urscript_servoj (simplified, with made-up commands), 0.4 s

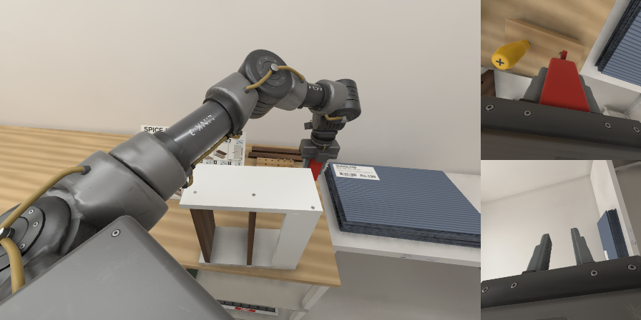R joints 88 141 -132 129 32 12 -25, 245 -610 320, 99 -15 0, 0 0 -100, 32. L joints 102 4 -128 54 -65 31 0, 661 161 198, 0 -1 -100, 60 -80 1, 42. Torso joints 854. Base. Head 38 42. Camera 112 50 697, 59 46 -67, 61 -79 0
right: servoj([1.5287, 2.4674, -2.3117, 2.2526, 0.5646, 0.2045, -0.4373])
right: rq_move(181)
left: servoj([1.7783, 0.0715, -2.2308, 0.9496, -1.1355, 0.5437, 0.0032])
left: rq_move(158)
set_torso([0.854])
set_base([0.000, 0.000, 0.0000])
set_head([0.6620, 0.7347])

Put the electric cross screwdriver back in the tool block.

right: servoj([1.5275, 2.4674, -2.3096, 2.2527, 0.5644, 0.2044, -0.4358])
left: servoj([1.7713, 0.0772, -2.2262, 0.9568, -1.1288, 0.5317, 0.0077])
left: rq_move(181)
set_base([0.000, 0.000, 0.0002])
